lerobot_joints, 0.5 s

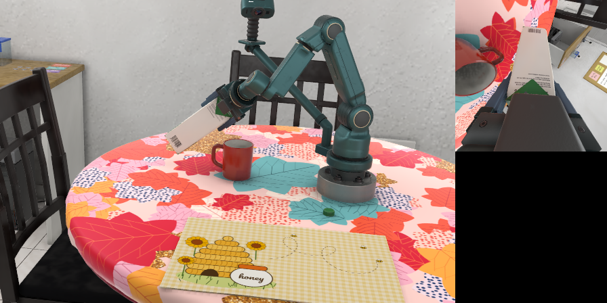R joints 23 19 127 -81 54 25, 208 -296 156, -11 -82 -56, 32 -57 76, 65. Camera 1133 880 586, -60 -72 -33, -78 62 5
{"j1.pos": 23.1, "j2.pos": 18.8, "j3.pos": 127.2, "j4.pos": -80.7, "j5.pos": 53.6, "j6.pos": 24.9, "grip.pos": 82}

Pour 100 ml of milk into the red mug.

{"j1.pos": 23.1, "j2.pos": 20.6, "j3.pos": 130.9, "j4.pos": -88.4, "j5.pos": 55.1, "j6.pos": 35.9, "grip.pos": 75}
